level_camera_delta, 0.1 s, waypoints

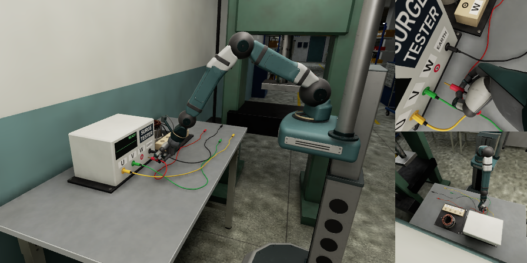R -172 506 998, -69 55 -47, 15 74 66, 2, tips 19 34 106, 18 56 108, 7 45 63. Base. Camera 572, 1 34 94, 100 -2 0

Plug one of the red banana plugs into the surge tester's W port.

R491510520496511497498t500505498i501494497m500500500 B500500500
